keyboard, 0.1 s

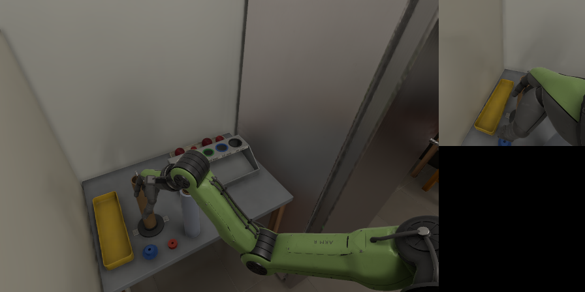R -198 541 402, -42 87 -27, -49 3 87, 44, tips 15 6 124, 15 87 126, 6 43 74, -10 41 66. Base. Camera 813, 1 64 77, 100 -2 0

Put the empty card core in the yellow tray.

> z16 thumb 0 -6 0 index 3 7 -1 middle -1 11 21
